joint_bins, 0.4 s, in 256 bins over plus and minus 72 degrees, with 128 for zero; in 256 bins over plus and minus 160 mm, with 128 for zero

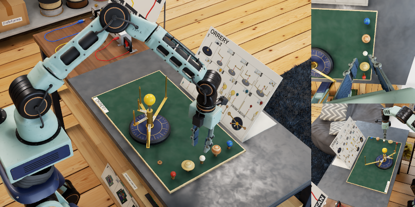R joints 2 52 -42 88 39 56 106, 512 -277 113, -1 0 -100, 30 -95 -1, 39. Torso joints 410. Base. Camera -186 -1033 1242, 41 61 -68, 84 -55 1

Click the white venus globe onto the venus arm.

132 135 132 125 131 123 124 71 128 128 128 128
